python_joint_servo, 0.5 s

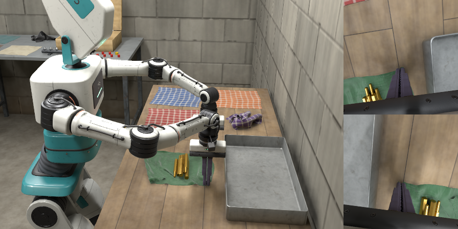R joints 82 23 -88 72 83 -86 -36, 552 -132 13, 0 0 -100, -100 9 0, 2. L joints 87 14 -98 61 92 -81 -48, 571 91 13, 0 0 -100, 100 -10 0, 2. Torso joints 333. Base. Camera 432 -1441 876, -1 91 -41, 100 1 0
right.servo_j([1.424, 0.405, -1.540, 1.256, 1.450, -1.498, -0.624])
right.gripper.move(0.002)
left.servo_j([1.520, 0.240, -1.713, 1.066, 1.602, -1.411, -0.840])
left.gripper.move(0.002)
torso.move(0.333)
base.move(0.000, 0.000, 0.000)

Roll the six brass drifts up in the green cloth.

right.servo_j([1.440, 0.420, -1.529, 1.287, 1.458, -1.521, -0.609])
right.gripper.move(0.005)
left.servo_j([1.539, 0.258, -1.702, 1.104, 1.606, -1.431, -0.823])
left.gripper.move(0.004)
